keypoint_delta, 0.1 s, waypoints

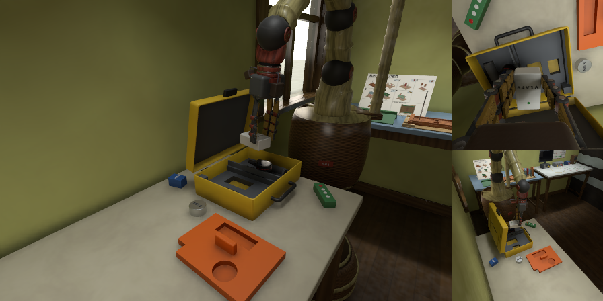R 103 239 701, -6 99 9, -80 1 -60, 51. Base. Camera 454, -1 38 92, 100 2 0

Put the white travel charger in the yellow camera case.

R486555507486500497510499496
